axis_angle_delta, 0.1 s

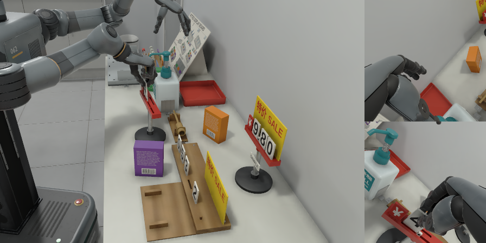R 537 19 1017, 12 8 -99, 86 50 15, 0, tips 17 39 123, 24 55 124, 6 54 124, -13 42 56. L 601 215 1150, 0 0 -100, -100 -7 0, 96, tips 17 13 122, 29 -106 123, 6 -107 125, -18 -107 121. Camera 764 -964 1483, -8 85 -53, 99 11 4

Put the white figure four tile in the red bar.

right position: 0.0 0.0 -0.6; rotation: 0.37 0.75 0.56 0.4; thumb: 0.3 1.9 -0.8; index: -0.1 -0.9 -0.4; middle: 0.0 -0.8 -0.4; ring: 0.0 0.0 0.1
left position: 0.0 0.0 0.0
